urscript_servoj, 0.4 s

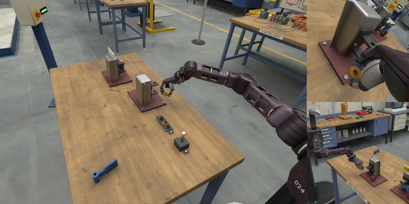R joints 121 100 -110 78 72 -62 31, 380 -640 83, 13 9 -99, 67 -74 2, 25, tips 13 21 104, 20 58 105, 5 58 105, -8 35 50, -18 33 46. Torso joints 588. Base. Camera 637 127 681, -18 -75 -64, -98 21 3
servoj([2.1180, 1.7390, -1.9239, 1.3644, 1.2577, -1.0813, 0.5480])
rq_move(177)
set_thumb([0.013, 0.021, 0.104])
set_index([0.020, 0.058, 0.105])
set_middle([0.005, 0.058, 0.105])
set_ring([-0.008, 0.035, 0.050])
set_little([-0.018, 0.033, 0.046])
set_torso([0.588])
set_base([0.000, 0.000, 0.0000])

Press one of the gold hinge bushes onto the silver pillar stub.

servoj([2.0035, 1.4933, -2.0063, 0.9443, 1.3118, -0.9635, 0.7796])
rq_move(225)
set_thumb([0.013, 0.025, 0.103])
set_index([0.020, 0.054, 0.105])
set_middle([0.005, 0.057, 0.104])
set_little([-0.018, 0.034, 0.046])
set_base([0.000, 0.000, 0.0002])
